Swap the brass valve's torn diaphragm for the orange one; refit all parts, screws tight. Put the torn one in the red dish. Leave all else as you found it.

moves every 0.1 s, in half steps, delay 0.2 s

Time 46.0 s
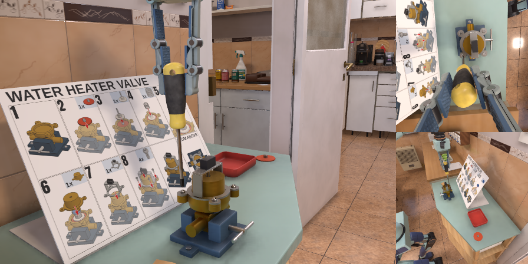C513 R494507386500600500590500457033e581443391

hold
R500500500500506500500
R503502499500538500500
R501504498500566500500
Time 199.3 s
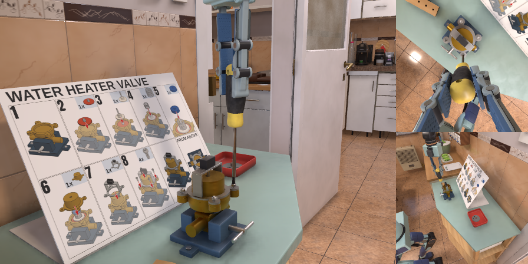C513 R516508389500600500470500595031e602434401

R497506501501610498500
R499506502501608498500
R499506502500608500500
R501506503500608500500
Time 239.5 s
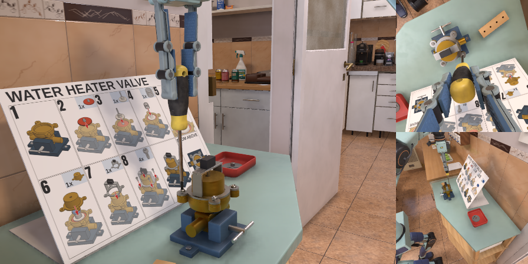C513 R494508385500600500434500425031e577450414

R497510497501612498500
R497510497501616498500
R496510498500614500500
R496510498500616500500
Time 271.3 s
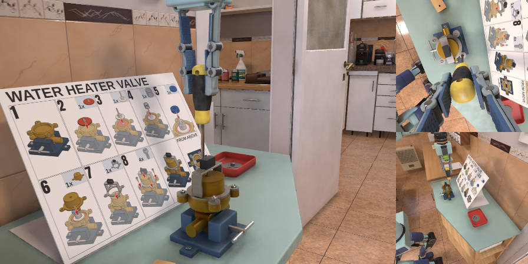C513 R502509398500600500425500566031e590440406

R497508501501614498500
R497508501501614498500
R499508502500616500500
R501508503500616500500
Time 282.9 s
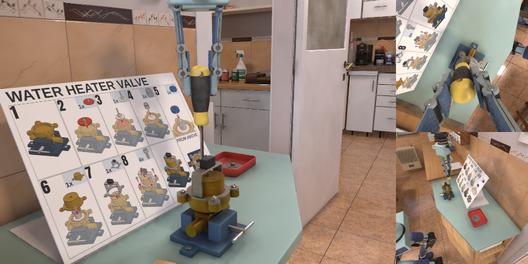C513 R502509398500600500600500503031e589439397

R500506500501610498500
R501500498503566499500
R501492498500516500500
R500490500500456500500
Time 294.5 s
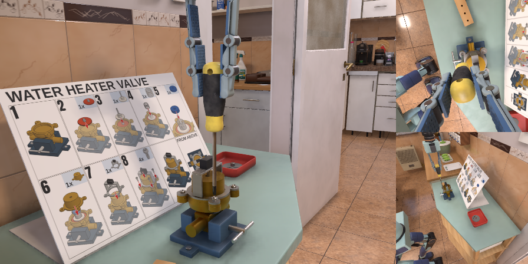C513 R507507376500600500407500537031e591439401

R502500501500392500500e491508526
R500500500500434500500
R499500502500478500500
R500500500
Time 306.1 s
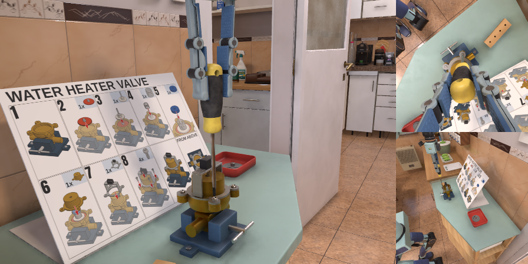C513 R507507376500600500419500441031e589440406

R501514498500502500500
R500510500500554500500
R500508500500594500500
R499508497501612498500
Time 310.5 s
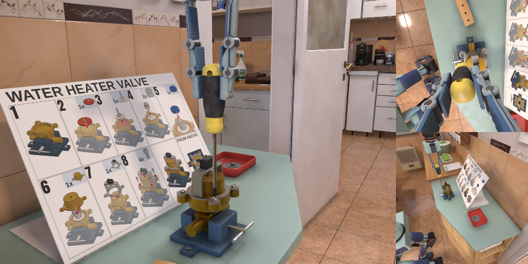C513 R507508376500600500406500535031e591438400

R501500503500390500500
R501500498498432499500
hold
hold
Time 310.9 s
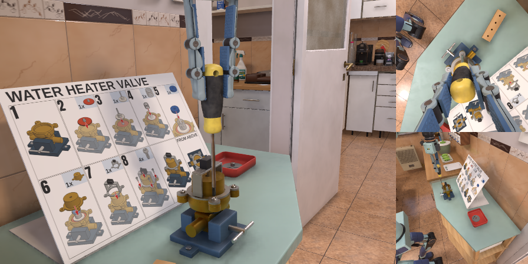C513 R507508376500600500412500452031e590440405

R500500500500500500500
hold
R499500502502494501500
R501500503502462501500
R501502503500436500500
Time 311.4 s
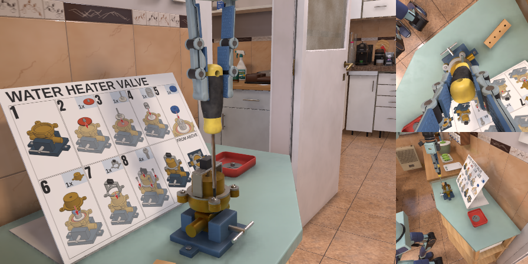C513 R507508376500600500418500442031e590440406

R501508503500458500500
R500512500500504500500
R501512498500556500500
R499512497501594498500
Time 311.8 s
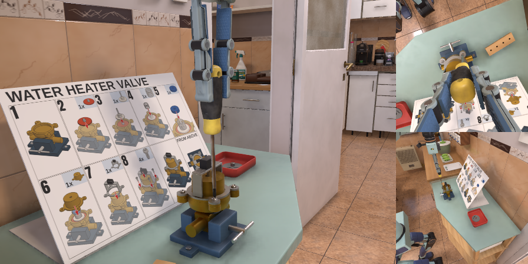C513 R507508377500600500440500420031e589440407

R496512498500610500500
R496512498500616500500
R498512499500616500500
R496512498500616500500
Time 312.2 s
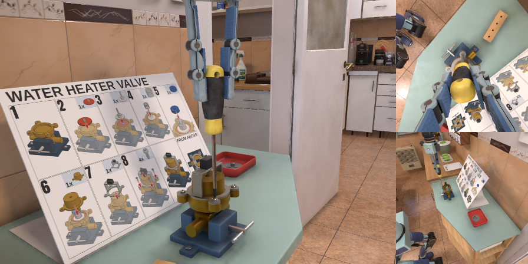C513 R507508376500600501405500468031e590439404

R496512500502614501500
R496512500502614501500
R497512503501616503500
R497512503501618503500
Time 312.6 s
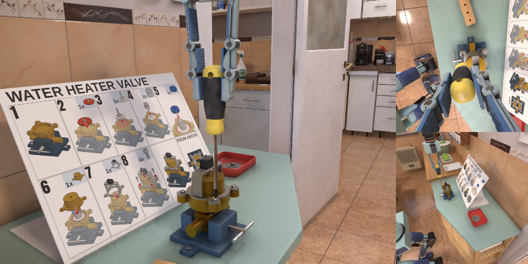C513 R507508376501600500414501551031e591439400

R497512503502616501500
R495512502504616502500
R497512503504616502500
R498512504502616501500
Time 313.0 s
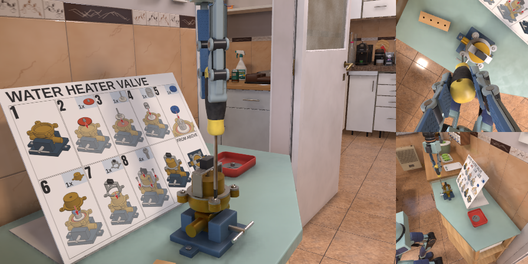C513 R507508376501600499484501599031e592438396

R498512505502616501500
R498512504503614499500
R499512502503616499500
R501512503503616499500
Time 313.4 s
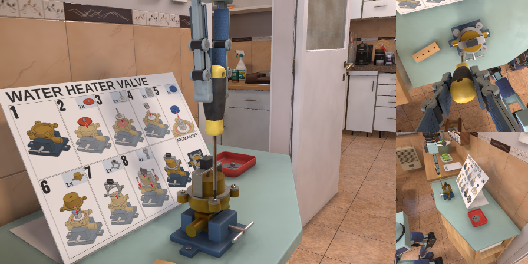C513 R507508376500600499564501576031e593437394

R501512503503616499500
R501512503503616499500
R501514503503618499500e500500496
R502512501503608499500
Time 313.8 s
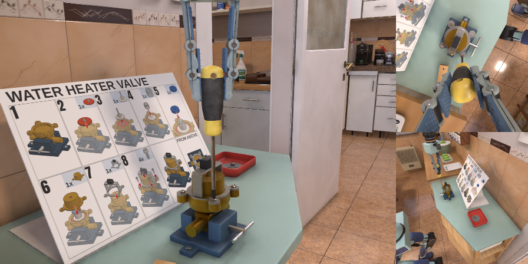C513 R507508377500600499600500500031e593437391

R501504503501566498500
R500496500501516498500
R500494500503456499500
R498496499500408500500
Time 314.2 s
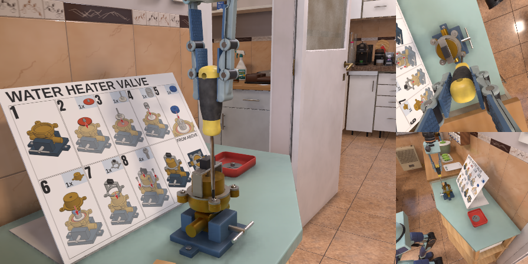C513 R507508377500600500576500435031e594437390

R498498499498388499500
R499498502500382500500
R500498500500382500500
R501500498500382500500
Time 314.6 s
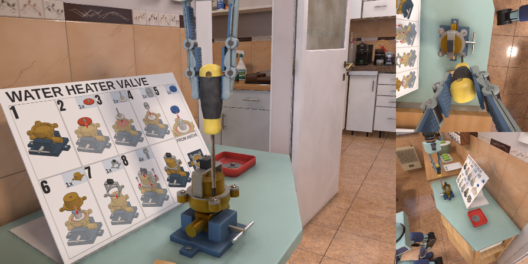C513 R507508377500600500599500486031e593437391

R498500499501386498500
R498500499501384498500
R501500498498382499500
R501500498498382499500
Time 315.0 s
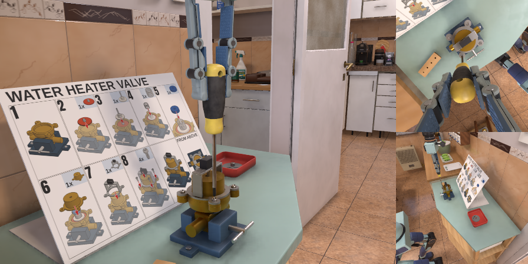C513 R507507377500600501573499568031e593437393

R500500500500384500500
R500500500501384498500
R503500499501384498500
R501500498500384500500e497504521
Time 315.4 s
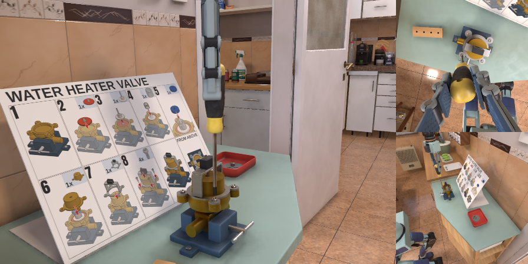C513 R507507376500600500491500600031e592438396

R503500499498384499500
R501500503498382499500
R500500500500382500500
R502500501500384500500
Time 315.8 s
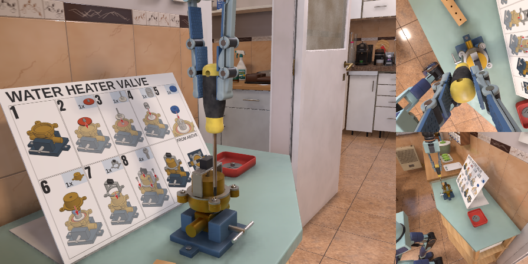C513 R507507376500600501417500556031e591438400

R502500501500384500500
R501500503500392500500
R500500500501432498500
R500500500501476498500
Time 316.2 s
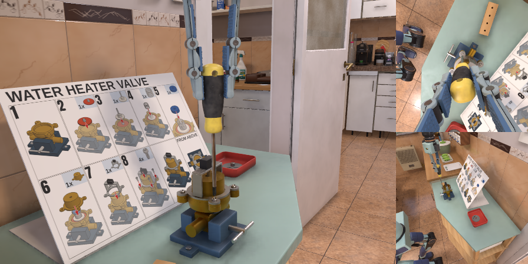C513 R507507376500600500405500470031e591439403

hold
hold
R501500498497462501500
R501504498497432501500
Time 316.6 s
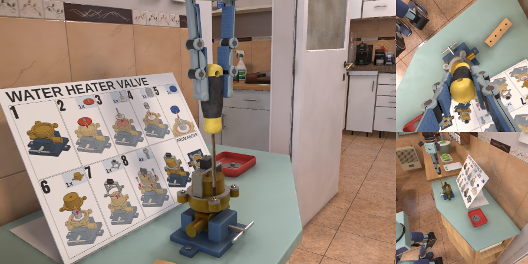C513 R507508376500600501418501442031e590440405

R502510501499458502500
R500514500500502500500
R499510497500552500500
R498506499500588500500
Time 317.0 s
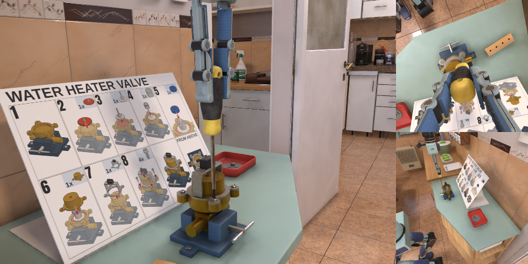C513 R507509376500600500439499421031e590440407

R498506499500602500500
R496506498500606500500
R496506498500610500500
R496506498500608500500
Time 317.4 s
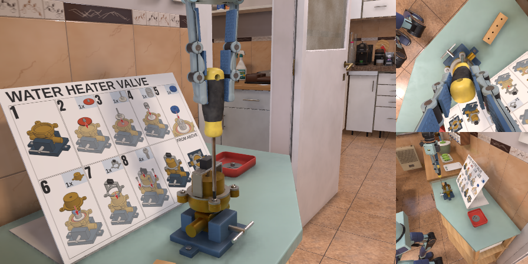C513 R507509376499600500407499464031e591439403

R497506501500608500500
R497506501500606500500
R497506501500608500500
R497506501500608500500
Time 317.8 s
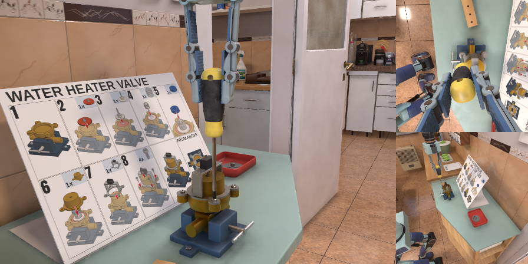C513 R507509376500600500410500543031e591438400

R497506501500608500500
R499506502500610500500
R499506502500608500500
R499506502500608500500
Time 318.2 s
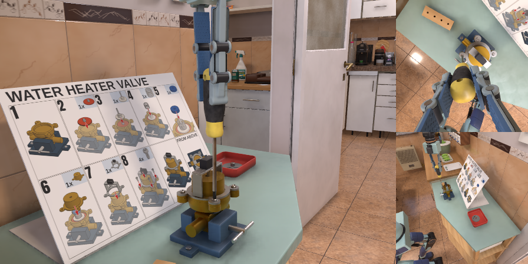C513 R507509376500600500469500595031e592438396

R499506502500608500500
R499506502500608500500
R500506500500610500500e503498497
R500506500500608500500
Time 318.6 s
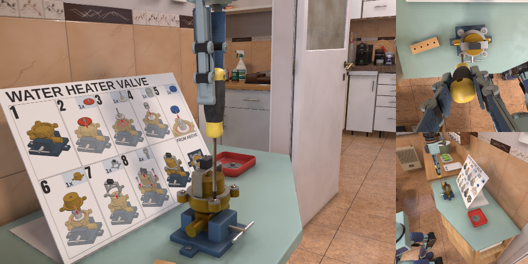C513 R507509377500600500547500588031e592438394

R501506503500610500500
R502506501500604500500
R500506500500580500500
R500506500500554500500
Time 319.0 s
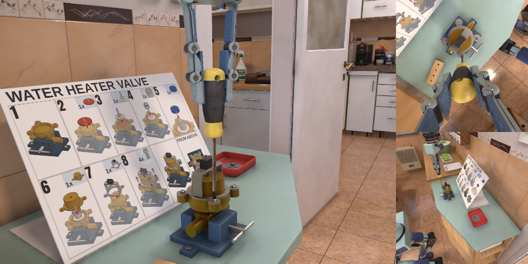C513 R507509377500600500596500527031e593437393

R500506500500530500500
hold
hold
R497490501500496500500
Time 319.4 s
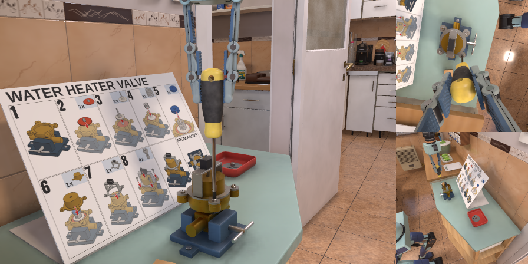C513 R507509377500600500599500485031e594437391

R500478500500478500500
R508476501500440500500
R517488501500406500500
R522494505500390500500
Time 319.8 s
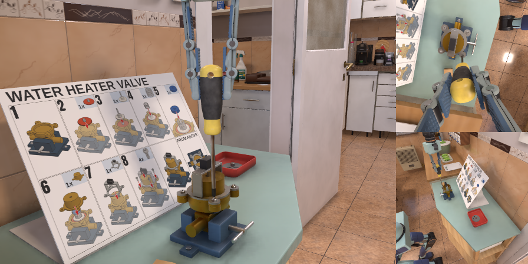C513 R507507377500600500600500492031e594437391

R525496509500388500500
R526498516500388500500
R525500522500388500500
R521498527500388500500
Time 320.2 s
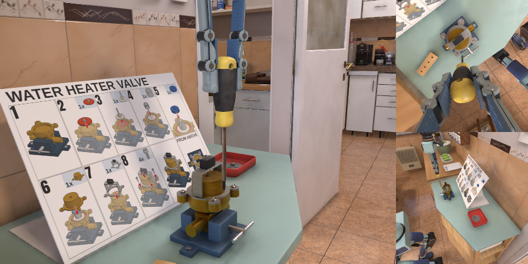C513 R511505378499600500576501565031e598435393

R513498530500386500500
R507502529501388498500
R501504529501388498500
R497508523502388501500
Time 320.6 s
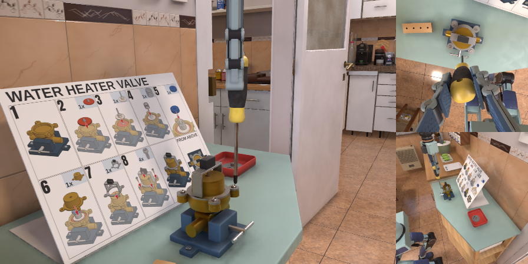C513 R516505384499600499500501600031e603434395

R496512518502396501500
R498510510500432500500
R498504504500476500500
hold
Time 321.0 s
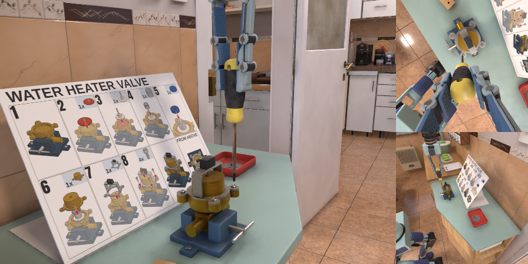C513 R516507389500600500426500567031e603434397

hold
hold
R503502499500462500500
R503506497500430500500
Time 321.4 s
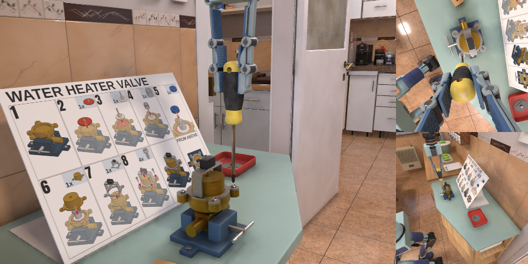C513 R515507389500600500419500559031e603434397

R503510499
R500514500500502500500
R499510502500552500500
R499508502498590499500
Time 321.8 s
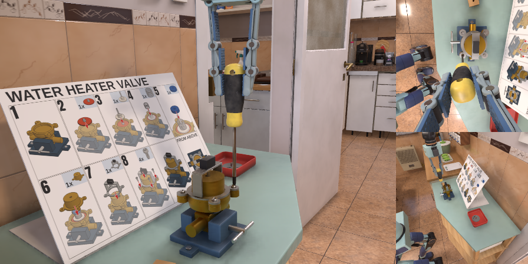C513 R516509389500600500405500531031e603434398

R497508501498606499500
R498506499501608498500
R500506500501608498500
R499506502498606499500
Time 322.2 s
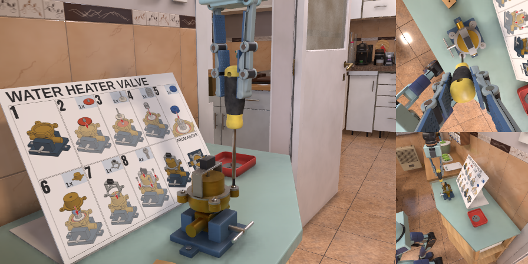C513 R516509389499600500437500578031e603434397

R501506503498584499500
R499506502500556500500
R500506500500530500500
hold
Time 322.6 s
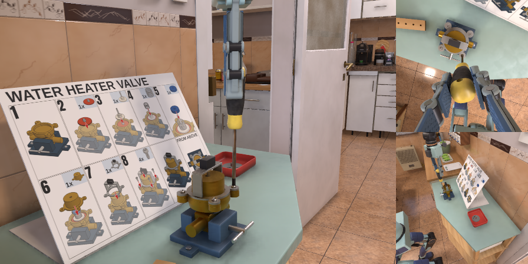C513 R515509390500600500503500600031e603434396

hold
R500492500500494500509
R499480506501484498500
R499478532503482499500
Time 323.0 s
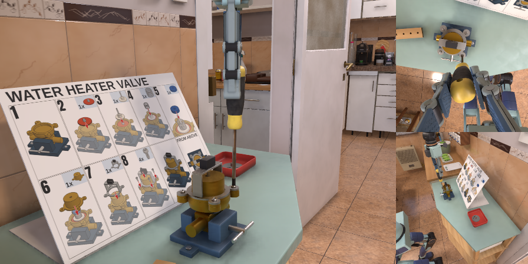C513 R516509389499600500515500599031e603434395

R496492559504480500500
R493506584507476499500
R494512598511474500500
R493516604511474500500
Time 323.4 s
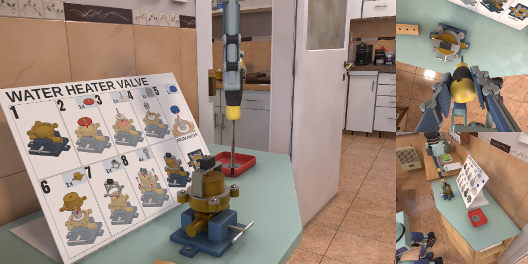C513 R515506396500600502501498600032e603434397

R496518603510476498500
R494520607510478498500
R493518604510478498500
R493518604510478498500
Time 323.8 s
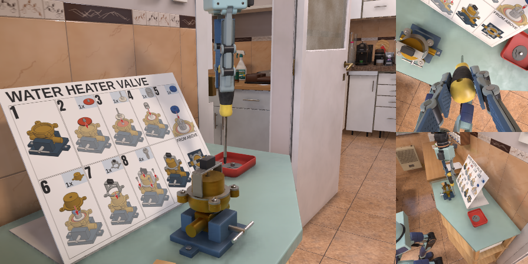C513 R514510419500600509481491598032e600435401

R493520604509478500500e486512537
R495522605510478498500
R495520605510480498500
R492520602510480498500
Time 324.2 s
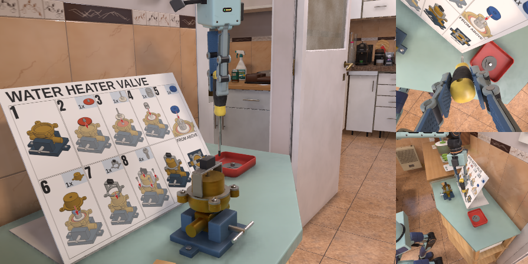C513 R512514442500599515465486593032e596438409

R493522604510480498500
R494522602509478495500
R493522604509478495500
R493524604511478496500
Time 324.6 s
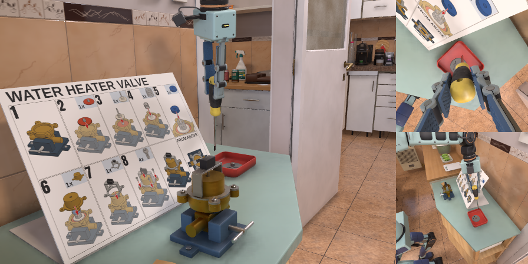C513 R510519465499598521450481585032e592442417

R494524602511478496500
R495526601511478496500
R494528598511478494500
R495526585510478493500
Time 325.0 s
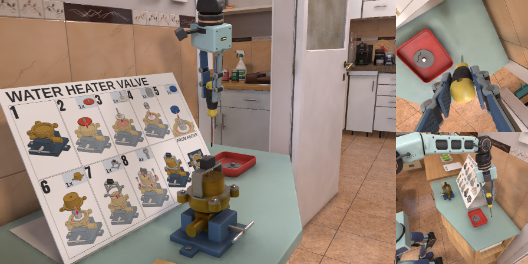C513 R509524488499596527436479574032e586449427

R496526573510478493500
R497528556509482495500
R494528534508486497500
R483524504502490501500
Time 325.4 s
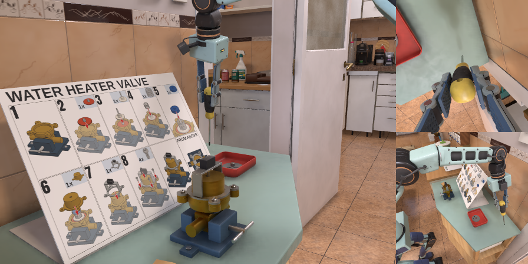C513 R508530508499594533423478560032e581458436

R472522475495496502500
R464530458489498504500
R457540453485498504500
R455548454484496506500
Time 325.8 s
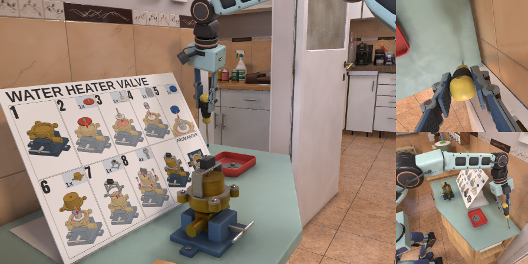C513 R504535509497594534419478554032e579461438

R453552458483496508500
R457560464485496509500
R463564470485498509500
R468562477486498507500
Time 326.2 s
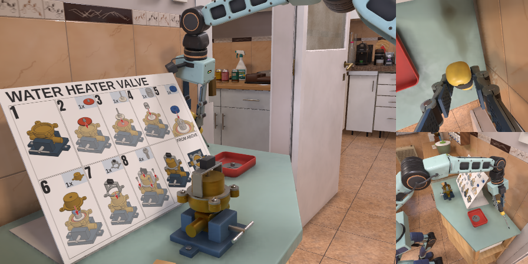C513 R495545500492597523418480554032e575466440

R475556487489498506500
R482550492489498504500
R487542494491498505500
R492534499494498504500
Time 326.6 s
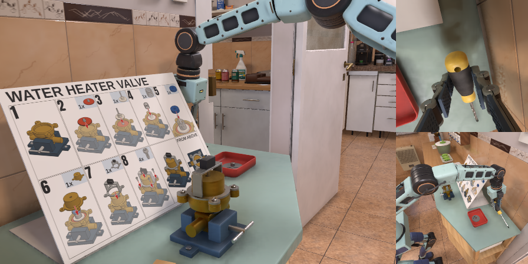C513 R488559494487598514418482555032e572474443

R496524500497498503500
hold
R498502499499500502500
hold
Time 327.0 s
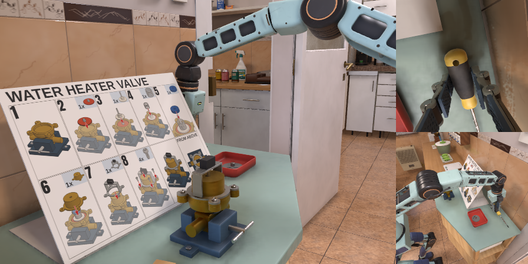C513 R485567494485598508418483554032e571479446

hold
R500500500500500500520
hold
hold
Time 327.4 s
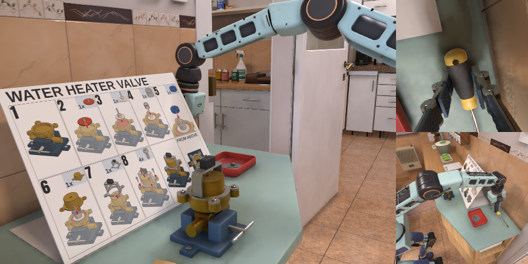C513 R485567494484598508418482554032e571479446

hold
hold
hold
R500496500
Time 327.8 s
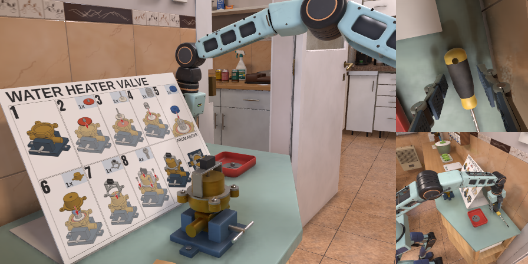C513 R485567494484598508418482554052e571479446

R502478501498500499500
R504454502499500497500
R516432507498500495500
R530420511496500494500
R540410509496500494500
